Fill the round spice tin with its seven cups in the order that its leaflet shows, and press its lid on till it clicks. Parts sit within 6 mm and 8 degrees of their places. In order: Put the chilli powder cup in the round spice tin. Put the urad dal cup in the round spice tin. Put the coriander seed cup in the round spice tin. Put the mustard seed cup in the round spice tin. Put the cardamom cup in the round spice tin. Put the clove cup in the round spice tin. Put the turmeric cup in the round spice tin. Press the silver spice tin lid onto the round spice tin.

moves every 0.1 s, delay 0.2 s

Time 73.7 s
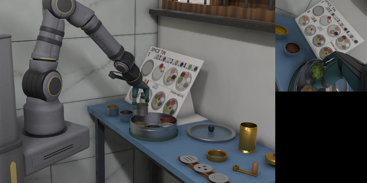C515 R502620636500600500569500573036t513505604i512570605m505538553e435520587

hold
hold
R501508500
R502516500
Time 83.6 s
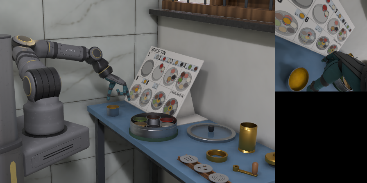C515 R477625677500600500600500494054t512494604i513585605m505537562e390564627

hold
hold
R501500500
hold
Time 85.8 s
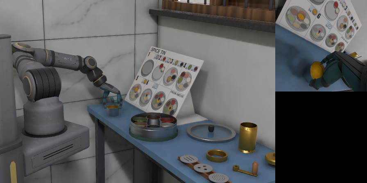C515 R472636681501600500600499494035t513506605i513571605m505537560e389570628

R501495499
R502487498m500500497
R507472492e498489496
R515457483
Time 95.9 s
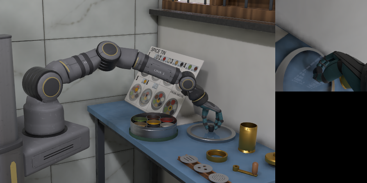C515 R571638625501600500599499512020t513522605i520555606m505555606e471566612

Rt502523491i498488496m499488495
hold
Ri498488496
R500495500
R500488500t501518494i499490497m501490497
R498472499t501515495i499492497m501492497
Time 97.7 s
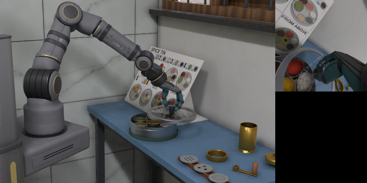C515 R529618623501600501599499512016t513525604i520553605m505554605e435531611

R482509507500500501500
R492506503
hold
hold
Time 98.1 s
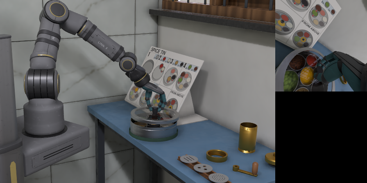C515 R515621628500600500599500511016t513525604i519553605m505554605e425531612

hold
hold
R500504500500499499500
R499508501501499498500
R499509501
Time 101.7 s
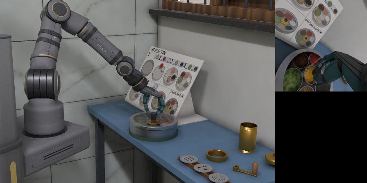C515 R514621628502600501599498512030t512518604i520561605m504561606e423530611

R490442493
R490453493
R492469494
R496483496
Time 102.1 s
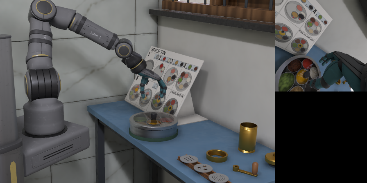C515 R512602626503600501599497512058t512504604i520575605m505575605e412529608

R499492498
R500497499
hold
hold
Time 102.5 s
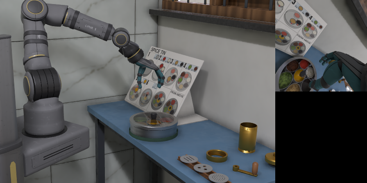C515 R510596625502600501599497512059t512503604i520575605m505575605e409529607

hold
hold
hold
R502501500
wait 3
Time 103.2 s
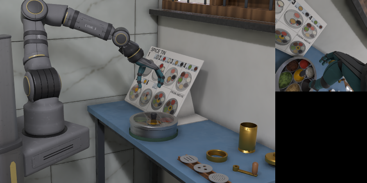C515 R510596625502600501599498512059t512503604i520575605m505575605e409529608

hold
hold
hold
hold
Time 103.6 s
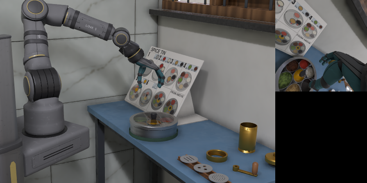C515 R510597625502600501599498512059t512503604i520575605m505575605e409529608

hold
hold
hold
hold
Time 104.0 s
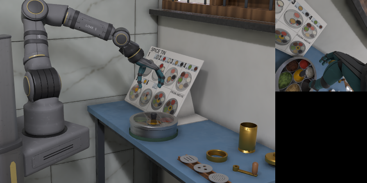C515 R510597625502600501599498512059t512503604i520575605m505575605e409529608

done
